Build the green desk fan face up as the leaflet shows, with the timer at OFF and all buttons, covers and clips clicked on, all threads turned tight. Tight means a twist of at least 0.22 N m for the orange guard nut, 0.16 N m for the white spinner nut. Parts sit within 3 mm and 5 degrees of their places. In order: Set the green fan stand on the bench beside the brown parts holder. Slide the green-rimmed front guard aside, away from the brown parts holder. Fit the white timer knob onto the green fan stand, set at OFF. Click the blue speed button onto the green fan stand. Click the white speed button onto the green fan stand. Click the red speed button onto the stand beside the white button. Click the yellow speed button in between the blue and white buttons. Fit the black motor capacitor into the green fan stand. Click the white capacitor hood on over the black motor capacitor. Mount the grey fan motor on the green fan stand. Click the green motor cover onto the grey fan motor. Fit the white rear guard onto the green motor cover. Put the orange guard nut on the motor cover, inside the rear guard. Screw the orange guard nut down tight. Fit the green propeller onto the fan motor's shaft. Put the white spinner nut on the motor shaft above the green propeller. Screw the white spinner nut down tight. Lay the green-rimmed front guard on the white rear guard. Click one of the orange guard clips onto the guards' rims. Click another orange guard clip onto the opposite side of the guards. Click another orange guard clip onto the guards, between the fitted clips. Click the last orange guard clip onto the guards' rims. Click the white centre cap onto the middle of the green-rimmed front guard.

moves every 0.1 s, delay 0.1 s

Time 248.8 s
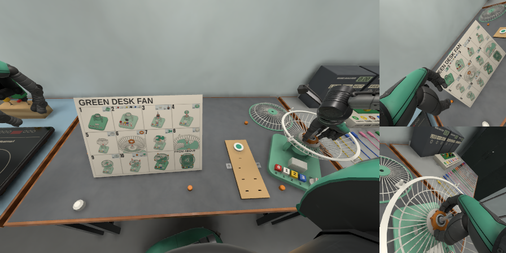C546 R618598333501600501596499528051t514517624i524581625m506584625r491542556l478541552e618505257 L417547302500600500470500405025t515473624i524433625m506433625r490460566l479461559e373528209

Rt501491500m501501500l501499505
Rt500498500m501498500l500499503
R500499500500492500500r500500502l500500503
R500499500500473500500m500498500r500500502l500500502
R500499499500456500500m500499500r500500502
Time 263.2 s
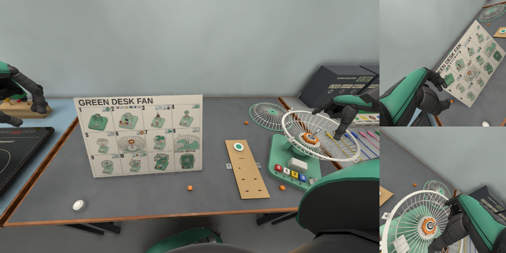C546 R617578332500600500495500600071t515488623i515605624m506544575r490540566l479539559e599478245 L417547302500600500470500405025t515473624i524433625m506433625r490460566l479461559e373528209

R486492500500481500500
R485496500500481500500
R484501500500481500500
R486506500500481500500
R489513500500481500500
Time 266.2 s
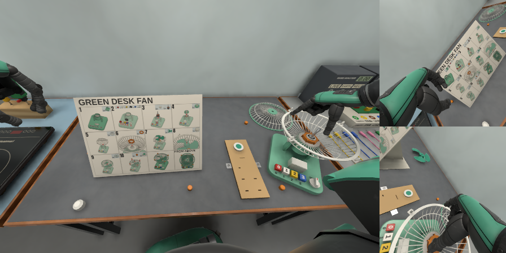C546 R600579336501600500447500585064t515492624i515598626m506544575r490540566l479539559e621514237 L417547302500600501470500405025t515473624i524433625m506433625r490460566l479461559e373528210

R456493526500502500500t500513500e503503530
R458492525501502501500t500512500i500492499
R467494520501502501500t500504500i500498500
R477495514t501514500i501486500m500500498r500500498l500500499e496490520
R483496510500502500500t500503500i500496500m500500499r500500501l500500501e489469517
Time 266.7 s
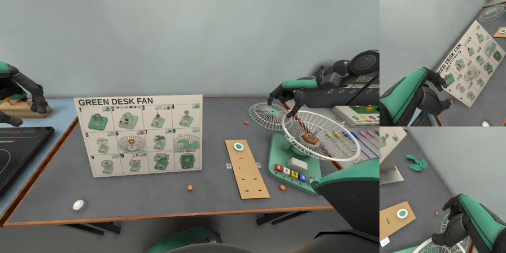C546 R581576348500600500450500586041t515509624i515586625m506544575r490540566l479539559e622515249 L417547302500600500470500405025t515473624i524433625m506433625r490460566l479461559e373528209

R484497510i500497500r500500501l500500501e482457518
R481497511m500500501e479459521
R477496514e475462524
R477496514e475467523
R484499509
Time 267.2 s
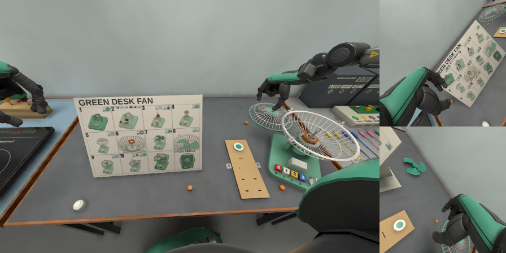C546 R570574355501600500451500587035t515512624i515581626m506544574r490540566l479539560e611494263 L417547302500600500470500405025t515473624i524433625m506433625r490460566l479461559e373528209

hold
R500500499501501501500
hold
hold
R500500500
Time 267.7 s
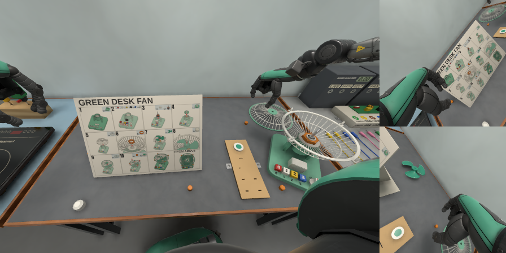C546 R568574356500600501452499588035t515512624i515581626m506544574r490540566l479539560e609492264 L417547302500600500470500405025t515473624i524433625m506433625r490460566l479461559e373528209

hold
hold
R501500499
hold
hold
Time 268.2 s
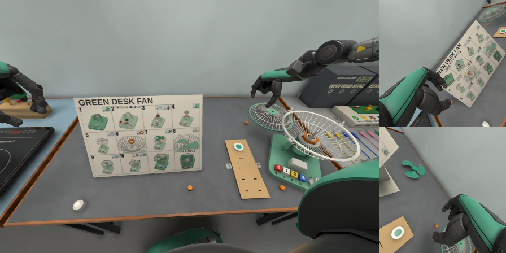C546 R568574356500600501452500588035t515512624i515581626m506544574r490540566l479539560e609492263 L417547302500600500470500405025t515473624i524433625m506433625r490460566l479461559e373528209

hold
R500501500 L500501500
R500505500e494498503 L500505500e499507502
R500512501499500500500e489499505 L500512501e499517504
R500520501e486504505 L499520501499500500500e498527506
R499525501e487509505 L499525502e498531506
R499528501500500499500e487511506 L500528501e498531504
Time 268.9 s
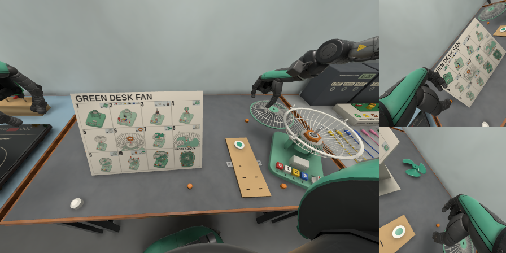C547 R568575355500600500452500588035t515512624i515581626m506544574r490540566l479539560e606488264 L418547301500600500470500405025t515473624i524433625m506433625r490460566l479461559e373530209

R500526501e489513506 L500526500e498529503
R501523500e491515504 L500523499e498527503
R500520500e492516502 L500520500e498526504
R500520500e492516501 L500520500e498526504
R500520500e492517501 L500521500e498526504
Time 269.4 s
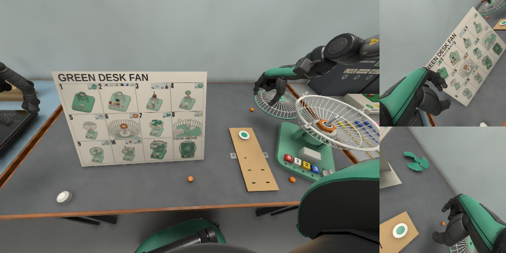C550 R570574349501600500452501588035t515512624i515581626m506544574r490540566l479539560e602482260 L420547296500600500470500405025t515473624i524433625m506433625r490460566l479461559e373533206

R500521500e492517501 L500521500e498526504
R500521499e492518501 L500520500e498526504
R500520499e492518500 L500520499e498526504
R500519499e491517500 L500519499e498526504
R500516499e489516499 L500516499e498525505
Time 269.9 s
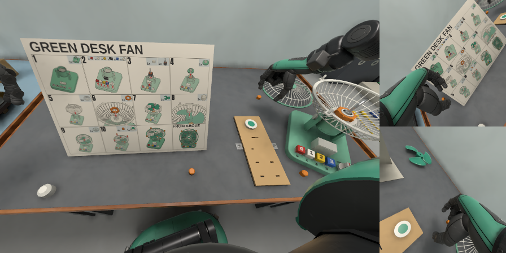C553 R572572343501600500453501588035t515512624i515581626m506544574r490540566l479539560e600476255 L421544291500600500470500405025t515473624i524433625m506433625r490460566l479461559e374531202

R500510500e488513495 L501510498e497525508
R501503499e490506496 L501503498e498517507
R501498499501500501500e494500498 Le499507503
Re499497500 L500498499501500500500
R500502499500500500500
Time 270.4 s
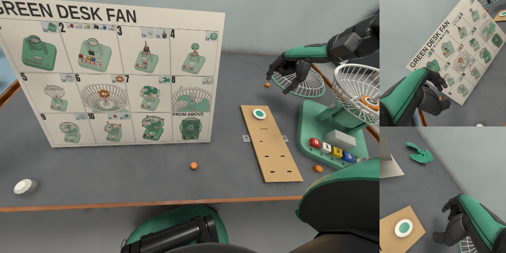C556 R574565338500600501453500588035t515512624i515581626m506544574r490540566l479539560e597471247 L423538286500600500469500405025t515473624i524433625m506433625r490460566l479461559e374530201

hold
R500502501499499500500
R498500503500494500500e510508502
R496500504500488500500e519516503 L500500500
R496500505500484500500e521520506
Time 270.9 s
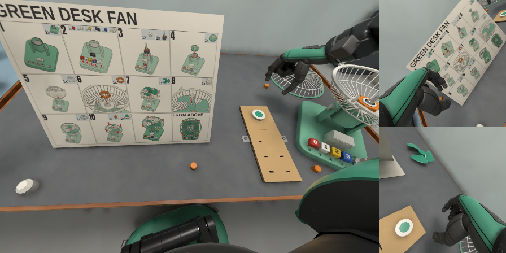C555 R574566338500600500450500587035t515512624i515581626m506544574r490540566l479539560e598472249 L423539286500600501469501405025t515473624i524433625m506433625r490460566l479461559e374530200

R497501505500484500500e518519507
R496500505500484500500e516518508
R496500505500484500500
R497500505500483500500
R496500505500483500500
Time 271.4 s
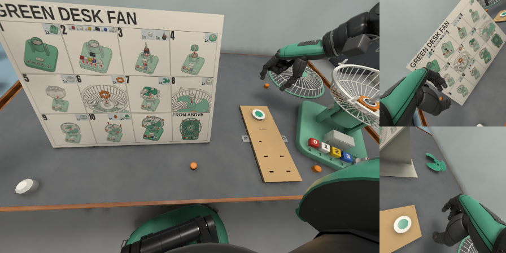C555 R572566341500600500427500569035t515512624i515581626m506544574r490540566l479539560e607482252 L423539286500600501469501405025t515473624i524433625m506433625r490460566l479461559e374530200

R496500505500484500500
R496501505500486500500
R497500503500491500500
hold
hold
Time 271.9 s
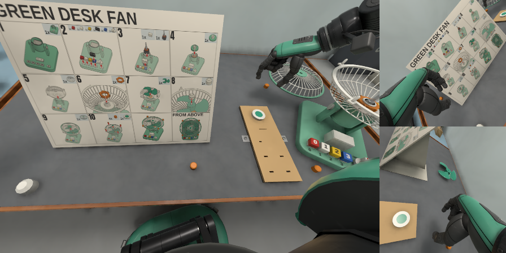C555 R570566343500600500412500548035t515512624i515581626m506544574r490540566l479539560e611489258 L423539286500600501469501405025t515473624i524433625m506433625r490460566l479461559e374530200

hold
Re504505499
Re511516498
Re516525497
Re516529497
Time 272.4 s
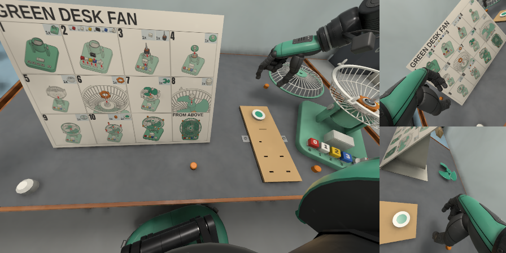C555 R570566344500600500412500548035t515512624i515581626m506544574r490540566l479539560e613492258 L423539286500600501469501405025t515473624i524433625m506433625r490460566l479461559e374530200

Re515530498
Re513530499
Re511529500
Re509529501
Re507527501
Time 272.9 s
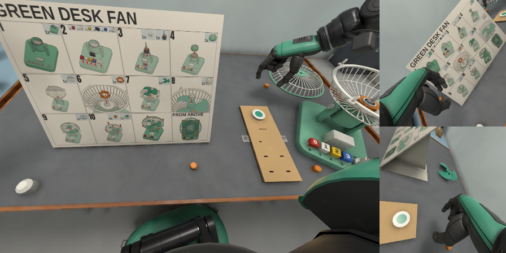C555 R570566344500600500412500548035t515512624i515581626m506544574r490540566l479539560e621507257 L423539286500600501469501405025t515473624i524433625m506433625r490460566l479461559e374530200

Re505524502
Re504521501
Re503518501
Re502516502
Re501514503
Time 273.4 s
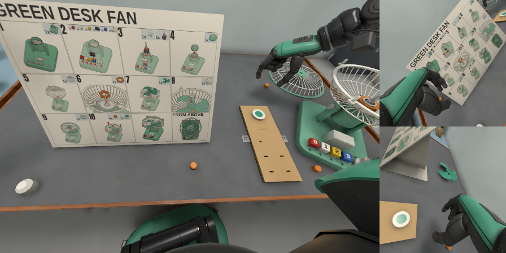C555 R570566344500600500412500548035t515512624i515581626m506544574r490540566l479539560e623521257 L423539286500600501469501405025t515473624i524433625m506433625r490460566l479461559e374530200

hold
Re501510501
hold
Re501510502
hold
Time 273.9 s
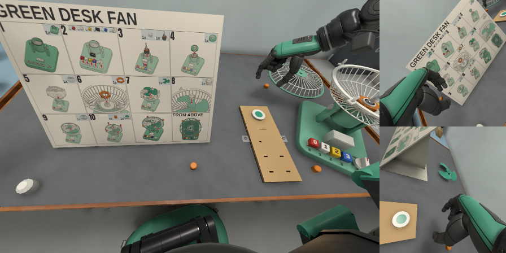C555 R570566344500600500412500548035t515512624i515581626m506544574r490540566l479539560e624525258 L423539286500600501469501405025t515473624i524433625m506433625r490460566l479461559e374530200

Re500510502 Le501500500
hold
Re500509502 Le501500500
hold
Re499508502 Le501500500
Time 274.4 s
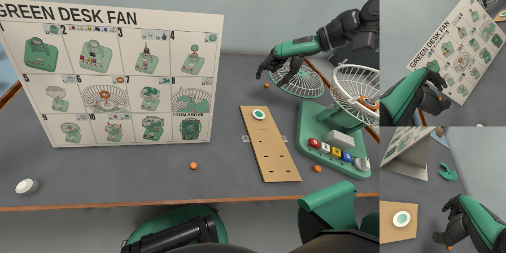C555 R570566344500600500412500548035t515512624i515581626m506544574r490540566l479539560e624529258 L423539286500600501469501405025t515473624i524433625m506433625r490460566l479461559e374530200

hold
hold
hold
hold
R485495506501498499500 L489502486t500503500i500497500m500497500
R470491513502496499500 L478504473t500507500i500493500m500493500e517462435
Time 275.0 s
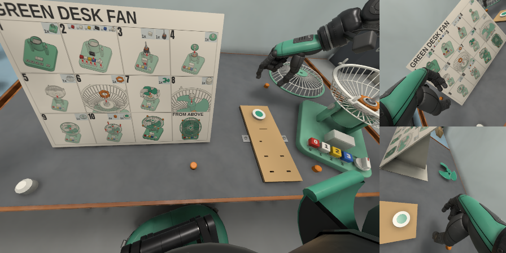C556 R569566344500600500412500548035t515512624i515581626m506544574r490540566l479539560e623530260 L423539285500600501469501405026t515473624i524433625m506433625r490460566l479461559e375528196

R458487516502494499500 L470505462500499500500i500494500e531454417
R454486518503494499500 L467505458e539467424
R451486520503493499500 L465505457e541485435
R450486521504492499500 L465506457500499500500e540497447
R451486520504491498500e474484536 L464507456e538504457
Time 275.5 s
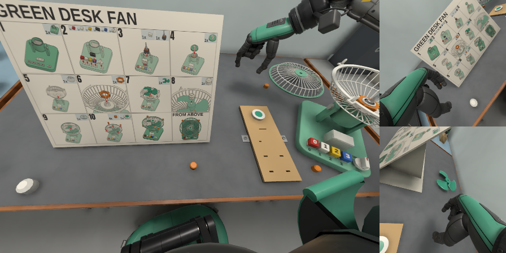C555 R547560354502600504407500537035t515512624i515581626m506544574r490540566l479539560e614524279 L407542266500600501470501405039t515480624i524426625m506426625r490460566l479461559e393514159

R451486520505491498500 L465506457499499500500
R451485520505491499500 L470505462499499500500
R451486520505491500500 L476504470
R452489520505491500500 L486502483
R451491520505490499500
